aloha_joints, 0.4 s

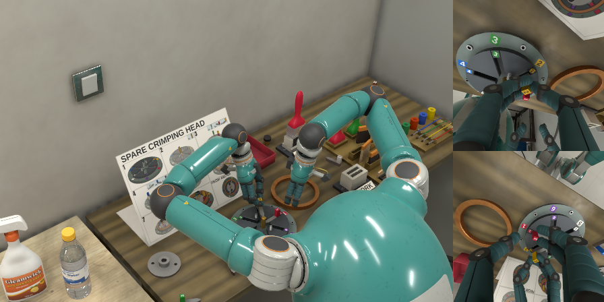R joints 115 59 -62 138 98 -93 -17, 348 -80 905, 11 6 -99, -53 85 -1, 26, tips 0 -22 146, 12 21 146, -12 21 147. L joints 110 44 -67 97 -72 88 18, 432 -15 868, -28 -20 -94, 50 -86 4, 0, tips 0 10 145, 12 -1 144, -12 -12 147. Torso joints 363. Base. Camera -616 921 2172, 62 -48 -63, -60 -80 2
[1.924, 0.764, -1.162, 1.699, -1.256, 1.530, 0.316, 0.00, 0.000, 0.010, 0.145, 0.012, -0.001, 0.144, -0.012, -0.012, 0.147, 2.007, 1.037, -1.080, 2.403, 1.709, -1.616, -0.301, 0.21, 0.000, -0.022, 0.146, 0.012, 0.021, 0.146, -0.012, 0.021, 0.147, 0.363, 0.000, 0.000, 0.000]

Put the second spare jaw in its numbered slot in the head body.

[1.916, 0.766, -1.174, 1.717, -1.278, 1.521, 0.325, 0.00, 0.000, 0.000, 0.141, 0.012, -0.002, 0.144, -0.012, 0.003, 0.141, 2.007, 1.036, -1.081, 2.403, 1.709, -1.616, -0.300, 0.21, 0.000, -0.023, 0.146, 0.012, 0.021, 0.146, -0.012, 0.021, 0.147, 0.363, 0.000, 0.000, 0.000]
